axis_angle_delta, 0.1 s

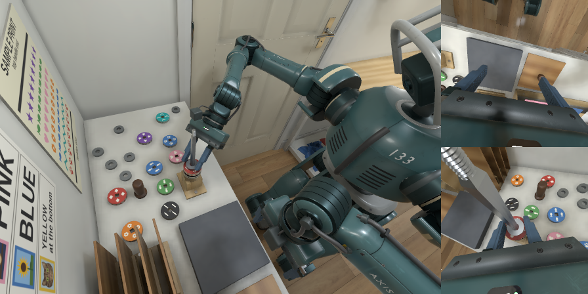R 510 -203 126, 60 35 -72, 50 -87 -1, 38. L 435 84 167, 0 0 -100, 0 100 0, 110. Base. Camera 646 120 637, -36 -52 -77, -90 43 13

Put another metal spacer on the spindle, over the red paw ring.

right position: 0.0 0.0 0.0; rotation: -0.11 0.01 0.99 0.3; gripper: 4.9
base: 0.0 0.0 0.0
